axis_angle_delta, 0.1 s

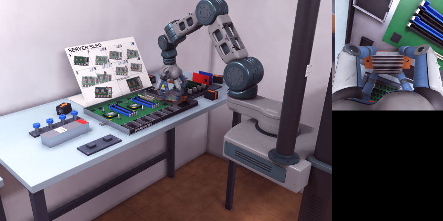R 637 -9 45, 1 -12 -99, 98 -22 4, 80, tips 0 -50 157, 50 0 158, 0 50 157, -50 0 158. Base. Camera -467 972 584, 70 -60 -39, -65 -76 0

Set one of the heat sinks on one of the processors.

position: 0.0 0.0 0.0; gripper: 6.3; thumb: 0.0 2.6 -0.8; index: -3.8 0.0 -1.4; middle: 0.0 -3.8 -1.3; ring: 3.8 0.0 -1.4
